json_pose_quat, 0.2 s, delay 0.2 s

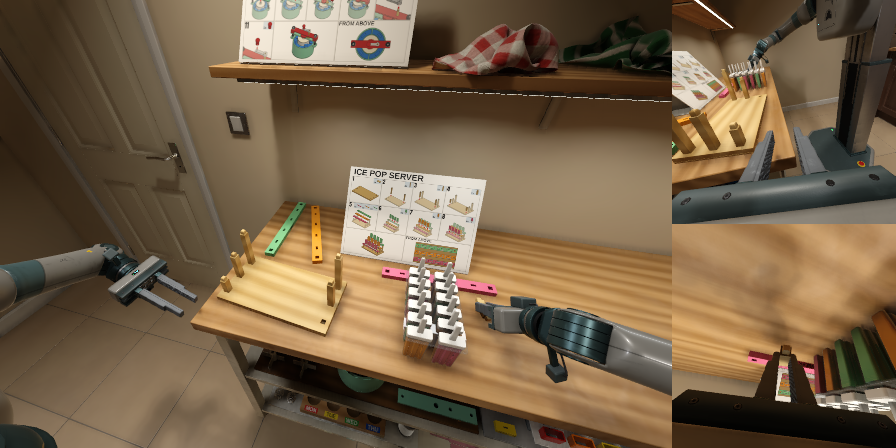R 629 -256 908, 68 19 -71, -24 97 3, 17. L 438 506 915, -10 -94 -32, -99 10 0, 36. Base. Head 14 37. Camera 139 23 1491, 77 20 -60, 25 -97 0
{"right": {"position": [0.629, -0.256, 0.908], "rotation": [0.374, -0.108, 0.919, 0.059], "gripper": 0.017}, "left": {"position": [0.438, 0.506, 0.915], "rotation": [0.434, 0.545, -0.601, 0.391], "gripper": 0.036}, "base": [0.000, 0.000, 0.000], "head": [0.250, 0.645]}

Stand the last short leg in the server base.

{"right": {"position": [0.584, -0.211, 1.020], "rotation": [0.281, 0.022, 0.940, 0.194], "gripper": 0.000}, "left": {"position": [0.438, 0.507, 0.915]}, "head": [0.250, 0.647]}
